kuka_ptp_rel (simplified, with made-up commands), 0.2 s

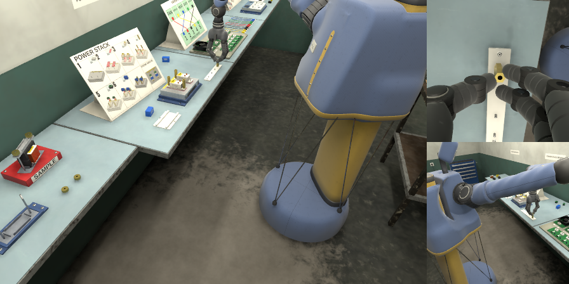R joints 136 66 -136 132 -77 11 -4, 538 -421 879, -1 1 -100, -90 44 1, 2, tips 0 -13 176, 15 15 178, -15 8 177. Torso joints 562. Base. Camera 751 1184 1579, -10 -77 -63, -99 11 3

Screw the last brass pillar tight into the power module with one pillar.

PTP_REL {A1 0.75, A2 -0.07, A3 0.60, A4 -0.10, A5 -0.78, A6 1.16, A7 -0.53}
GRIP(0.0)
SET_thumb({thumb_x 0.0, thumb_y 1.3, thumb_z -1.1})
SET_index({index_x 0.0, index_y -2.5, index_z -1.2})
SET_middle({middle_x 0.0, middle_y -1.2, middle_z -0.9})
